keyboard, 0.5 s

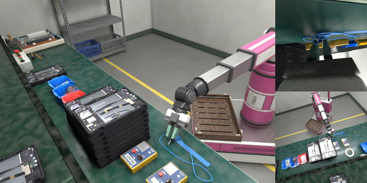R 94 683 656, -40 71 -58, 83 0 -56, 14. Camera 715, -4 56 83, 100 8 0

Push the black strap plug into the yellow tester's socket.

> d3 r27 s8 i3 q5 j3 x14
